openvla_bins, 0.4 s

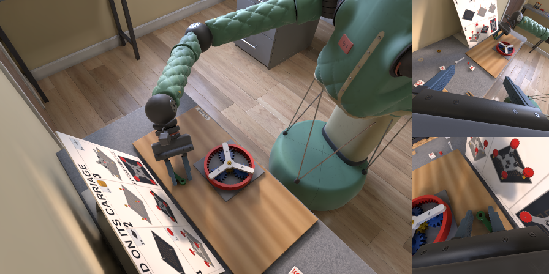R -70 121 815, 27 96 12, -94 29 -20, 34. L 380 210 470, -77 12 63, 33 -76 56, 110. Camera 757, -1 -59 -81

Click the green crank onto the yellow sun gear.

129 129 129 128 128 128 1 128 128 128 128 128 128 255
